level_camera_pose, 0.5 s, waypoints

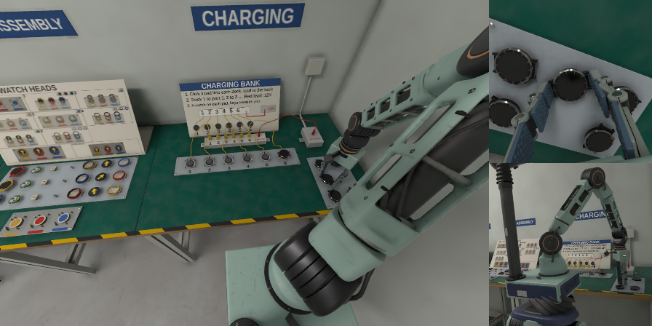R 349 624 405, 0 100 1, -66 0 75, 56. Base. Camera 651, 0 79 61, 100 0 0
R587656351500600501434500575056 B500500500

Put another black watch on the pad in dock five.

R583647351500600501443500582047
